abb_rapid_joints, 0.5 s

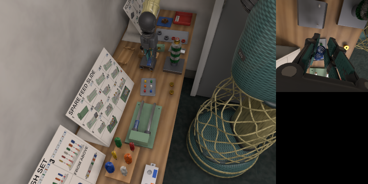R joints 126 48 38 126 -78 -57 2, 570 -229 160, -7 4 -100, -86 50 8, 22. Torso joints 707. Base. Camera 694 617 1021, -2 -58 -82, -99 11 -5
MoveAbsJ [125.6,48.3,37.8,125.9,-78.0,-57.4,2.0], vmax, fine, tool0;
g_MoveTo 21.6;
Set_torso [707.3];
Set_base [0.0,0.0,0.0];

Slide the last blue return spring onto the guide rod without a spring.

MoveAbsJ [114.9,44.0,44.4,131.6,-103.2,-34.9,20.6], vmax, fine, tool0;
g_MoveTo 1.0;
Set_torso [705.1];
